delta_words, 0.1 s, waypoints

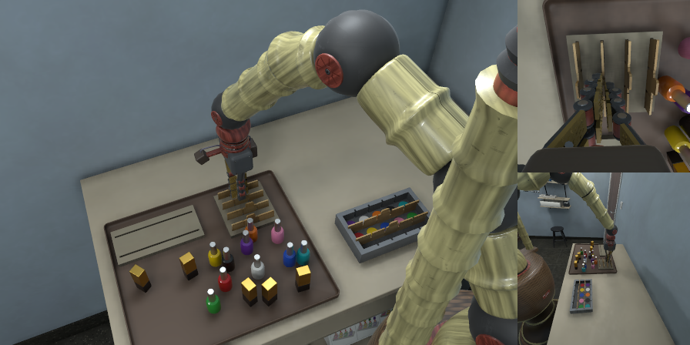R -78 951 749, 0 100 0, 38 0 -93, 2. Base. Camera 1011, -3 76 65, 100 3 0

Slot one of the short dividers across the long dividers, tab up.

R up 14 tipaway 0 close 2 B500501500
